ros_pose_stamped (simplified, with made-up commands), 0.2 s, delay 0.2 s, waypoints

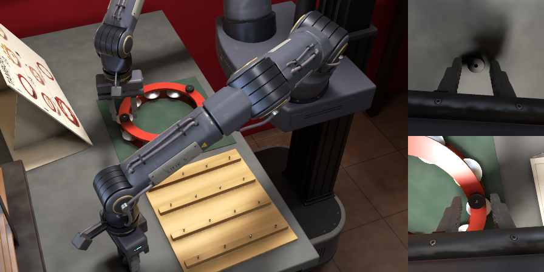R 499 42 863, -1 0 -100, 98 -20 -1, 40. L 602 431 820, 0 0 -100, 24 -97 0, 40. Camera 681 1041 1766, -27 -66 -70, -93 37 0
right_pose: {position: {x: 0.4991, y: 0.0420, z: 0.8627}, orientation: {x: -0.774, y: -0.633, z: 0.003, w: 0.002}}
right_gripper: {position: 0.0402}
left_pose: {position: {x: 0.6024, y: 0.4306, z: 0.8202}, orientation: {x: 0.993, y: 0.119, z: -0.001, w: 0.002}}
left_gripper: {position: 0.0396}

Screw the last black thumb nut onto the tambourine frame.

right_pose: {position: {x: 0.4994, y: 0.0411, z: 0.8559}, orientation: {x: -0.774, y: -0.633, z: 0.003, w: 0.002}}
left_pose: {position: {x: 0.6031, y: 0.4306, z: 0.8139}, orientation: {x: 0.993, y: 0.119, z: -0.001, w: 0.002}}
